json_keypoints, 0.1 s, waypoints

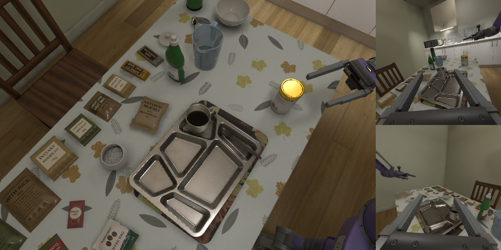R 267 -396 323, 78 63 -7, 63 -78 -5, 80. L 474 123 284, 18 -98 -7, -98 -17 -11, 80. Camera 468 64 904, 13 -39 -91, -94 -34 1
{"right": {"points": [173.9, -471.7, 330.5, 235.7, -357.5, 325.3, 298.2, -435.4, 320.0]}, "left": {"points": [452.3, 240.6, 292.1, 424.9, 114.3, 278.4, 522.7, 131.3, 289.8]}}

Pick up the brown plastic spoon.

{"right": {"points": [172.5, -472.0, 334.4, 234.1, -357.6, 328.9, 296.7, -435.4, 323.2]}, "left": {"points": [450.4, 240.7, 295.3, 422.7, 114.4, 281.5, 520.6, 131.3, 292.5]}}
